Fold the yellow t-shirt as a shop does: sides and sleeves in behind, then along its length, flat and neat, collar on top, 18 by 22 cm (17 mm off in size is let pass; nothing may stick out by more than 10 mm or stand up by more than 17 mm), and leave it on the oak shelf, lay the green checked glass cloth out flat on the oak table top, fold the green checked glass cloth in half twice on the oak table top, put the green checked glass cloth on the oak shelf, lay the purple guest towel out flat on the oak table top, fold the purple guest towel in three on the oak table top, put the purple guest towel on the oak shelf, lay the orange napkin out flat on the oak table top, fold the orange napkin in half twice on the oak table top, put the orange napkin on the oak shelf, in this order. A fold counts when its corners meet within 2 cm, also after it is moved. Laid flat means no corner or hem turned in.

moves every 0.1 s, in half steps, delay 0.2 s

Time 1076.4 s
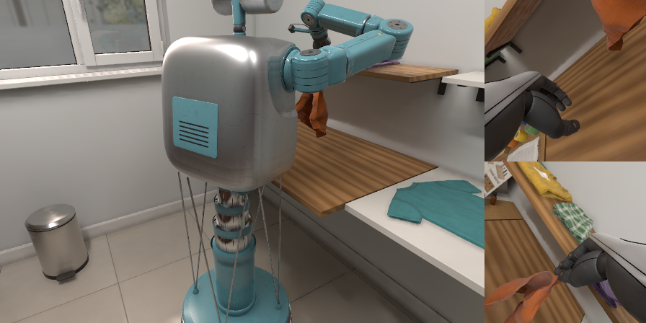C524 R573538564505600507562492578000t514546624i522549625m504547624e607512493 L518596592514598510421517441029t515475624i521431625m504431625e423571591

B498510487
B495521472
B493533456
B491542444
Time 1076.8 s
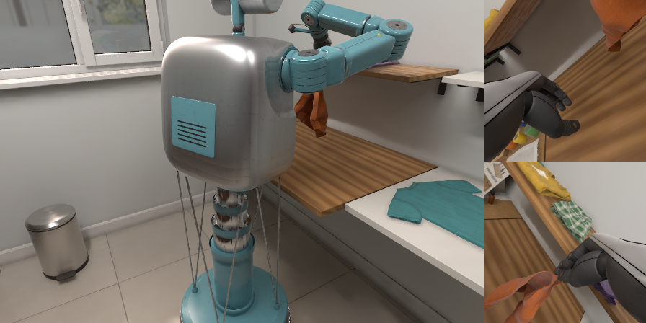C524 R574538562505600507564492576000t514546624i522549625m504547624e606512492 L519596592514598510420517443029t515475624i521431625m504431625e423571592

B490548437
B490549434
B491548435
B492543442
